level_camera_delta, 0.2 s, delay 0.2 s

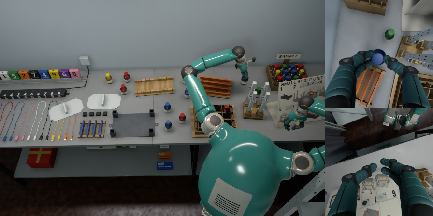R 649 1399 806, 0 100 -1, -97 1 26, 8, tips 0 -13 145, 12 11 146, -12 12 146. L 453 1371 1178, 36 93 7, 14 2 -99, 18, tips 0 17 145, 12 -18 147, -12 -18 146. Base. Camera 1551, -4 82 57, 100 5 0

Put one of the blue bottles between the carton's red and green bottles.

R500500500t500501500i500499500m500499500 L447499450499534500485t500490496i500508498m500508497 B500500500
